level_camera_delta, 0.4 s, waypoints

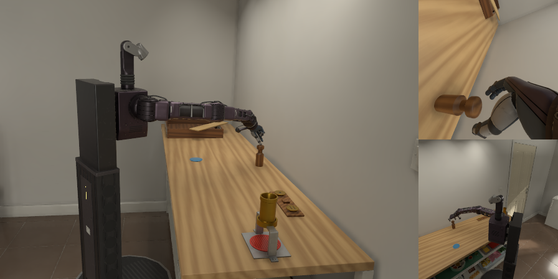R 304 487 1885, 52 85 -9, 16 0 99, 57, tips 12 4 105, 20 74 105, 5 74 106, -8 34 55, -17 33 50. Base. Camera 627, 1 25 97, 100 -4 0

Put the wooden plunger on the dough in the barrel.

R500527498499499500501t500500500i500500500m500500500l500500500 B500500500
